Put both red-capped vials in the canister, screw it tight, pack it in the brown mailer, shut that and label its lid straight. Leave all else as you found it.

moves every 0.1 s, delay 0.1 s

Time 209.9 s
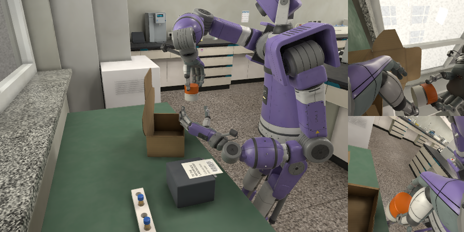C523 R521571498500600500547499588049t516516624i521580626m504579625r488574622e532512542 L523591484488447584599500514076t515499625i521407626m504408626r487407621e626611444

L498488518i500503500e497501501
L497486522t500501500i500499500m500500499r500501500e494501495
L497487521t500496500i500501500m500501500e493501496
L497489518t500500499
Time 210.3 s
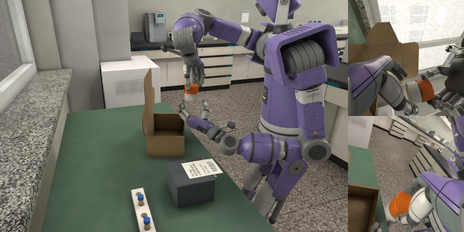C523 R521571498500600500547499588049t516516624i521580626m504579625r488574622e532512542 L522586492488447584599500514071t515497625i521410626m504411625r488411621e625612444

L498492513t500500499i500499500m500501500
L499494509t500495500i500503500m500502500
Lt500498501i500499500m500500499
L500499501t500499500i500502499m500499500
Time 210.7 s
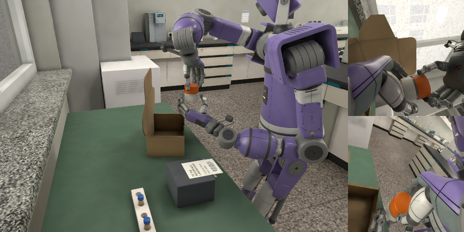C523 R521571498500600500547499588049t516516624i521580626m504579625r488574622e532512542 L521583497488447584599500514066t515494624i521411626m504413625r488411621e623612445

hold
Li500501500
Lt500498500i500503500m500503500r500503500
Lt500494500i500506500m500505500r500505500
Li500505500m500505500r500505500
Lt500495500i500506500m500505500r500505500
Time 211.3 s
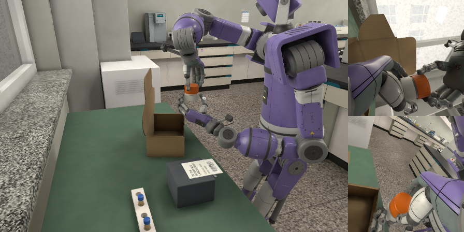C523 R521571498500600500547499588049t516516624i521580626m504579625r488574622e532512542 L521583497488447584599500514062t515492624i521415625m504414625r488414621e623612445

Lt500496500i500505500m500505500r500505500
Lt500496500i500505500m500505500r500505500
Lt500501500i500499500m500505500r500505500
Lt500485498i500508499m500504499r500504500
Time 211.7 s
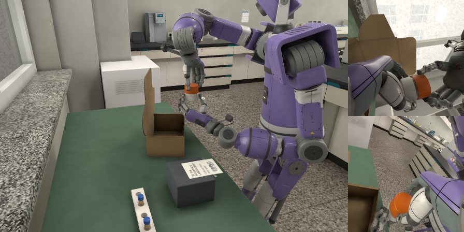C523 R521571498500600500547499588049t515516624i521580626m504579625r488574622e532512542 L521583497488447584599500514053t515488624i521420625m504420625r488420621e623612445

Lt502468493i500517497m500508498
Lt504456486i499525495m500512497
Lt504458487i499525495
Lt504457486i499528494m501516496r500503500
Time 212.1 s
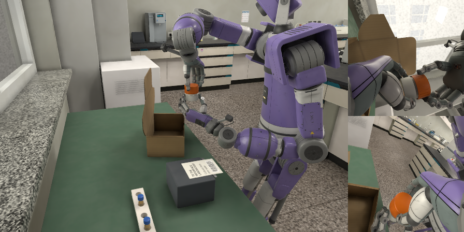C523 R521571498500600500547499588049t515516624i521580626m505579625r488574622e532512542 L521583497488447584599500514049t515484624i521420625m504420626r488424621e623612445

Lt504458486
hold
hold
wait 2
R500500500500511500500
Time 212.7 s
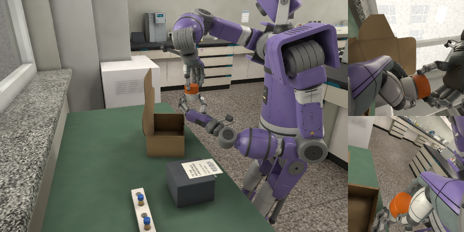C523 R521571498500600500547499589049t515516624i521580626m505579625r488574622e532512542 L521583497488447584599500514049t515484624i521421625m504420626r488427621e623612445

R500500500500523501500
R499500500499536501500e498503509
R499500500499545500500
R499500500500549500500e499502520
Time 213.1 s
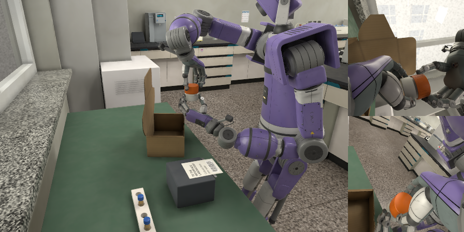C523 R521571498500600500571500570049t515516624i521580626m505579625r488574622e532513544 L521583497488447584599500514049t515484624i521421625m504420626r488427621e623612445

R499500500500551500500
R499500500500551500500e504498533
R499500501499552500500
R500500501499551500500e507505545
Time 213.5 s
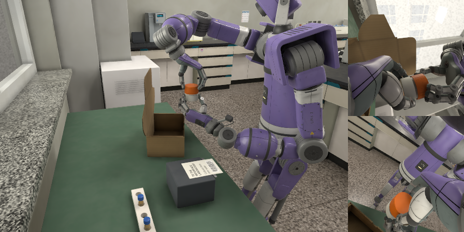C523 R521571498500600500600500504049t515516624i521580626m505579625r488574622e532514555 L521583497488447584599500514049t515484624i521420625m505420626r488427621e623612445

R500501501500550500500e509512548
R499500501500550500500
R500499501500550500500
R500500501500552500500e524483539
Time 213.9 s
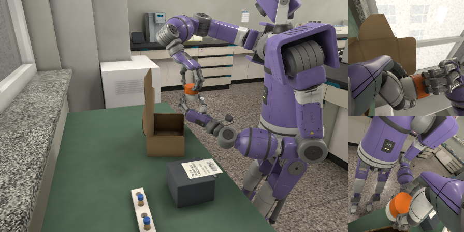C523 R520571499500600500576500436049t515516624i521580626m505579625r488574622e536516573 L521583497488447584599500514049t515484624i521420625m505420626r488427621e623612445

R500500501500551501500
R500500501499551501500e528466521
R500500500499550500500 Lt506458485
R501500499499548500500e532436483
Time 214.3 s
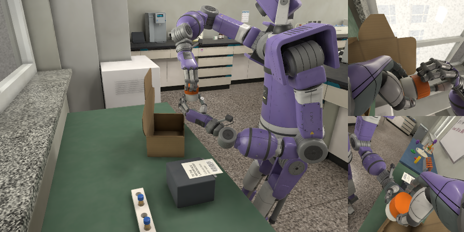C523 R520571499500600501511501401049t515516624i521580626m505579625r488574622e547506587 L521583497488447584599500514049t515484624i521420625m504420626r488427621e623612445

R502500498500545500500
R501499499500536500500
R500499500500522500500
R499500501500514500500e515478470
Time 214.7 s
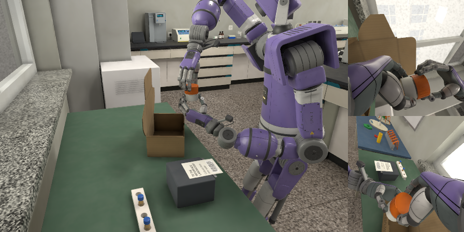C523 R521571499500600500451500413049t514516624i521580626m505579625r488574622e561478572 L522583497488447584599500514049t516484624i521420625m504420626r488427621e623612445

R499501502500511500500e507491484
R500501501500511500500e504495492
R501501499500511500500t504529493m499488496
R500499498500512501500
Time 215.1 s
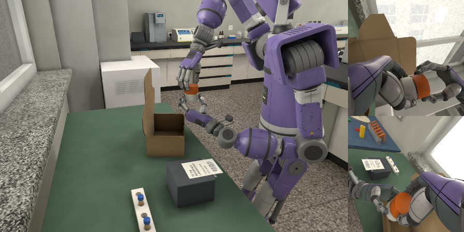C523 R521572500501600500436500423049t514516624i521580626m505579625r488574622e565472564 L521583497488447584599500514049t516484624i521420625m504420626r488427621e623612445

R499500500500512500500
R499500500500511500500
R500500499500518500500e490510509
R501500499500534500500e478521509
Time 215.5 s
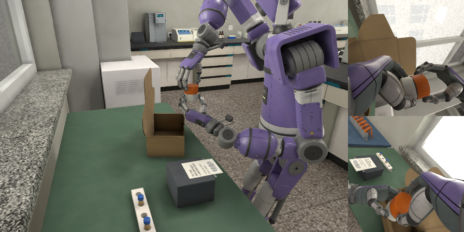C523 R521571499500600500424500435049t515516624i521580626m503579625r488574622e563475568 L521583497488447584599500514049t516484624i521420625m504420626r488427621e623612445

R500500500500546500500e472522496
R500500500500550500500
R500501499500551501500e484502459
R501499498501551501500e479512460
